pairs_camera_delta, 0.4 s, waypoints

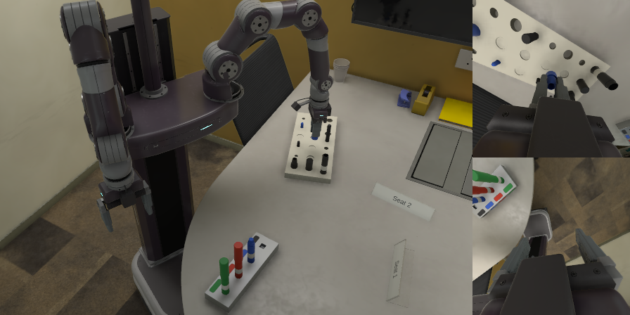R -269 148 1157, 1 76 65, -84 36 -40, 94. L 297 -98 1736, 2 75 66, 8 65 -75, 18. Base. Camera 1184, -1 -76 -65

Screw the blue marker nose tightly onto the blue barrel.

R: position x=+0 y=+0 z=+0 rotation rx=+0.1 ry=+0.0 rz=+0.0 | L: position x=+2 y=+30 z=-91 rotation rx=-0.3 ry=-9.8 rz=-8.2 grip=-18 | base forward=+0 left=+0 turn_left=+0.0
